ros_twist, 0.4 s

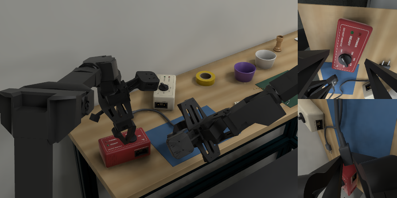R 362 12 54, 73 13 -67, -67 -9 -74, 16. L 420 137 83, -2 -18 -98, 98 -20 1, 66. Camera -203 456 711, 67 -43 -60, -54 -84 -1

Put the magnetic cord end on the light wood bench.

right_twist: {linear: {x: 0.005, y: 0.000, z: -0.043}, angular: {x: -0.01, y: -0.02, z: 0.00}}
right_gripper: {position: 0.012}
left_twist: {linear: {x: 0.004, y: 0.075, z: 0.151}, angular: {x: 0.00, y: 0.00, z: 0.02}}
left_gripper: {position: 0.066}
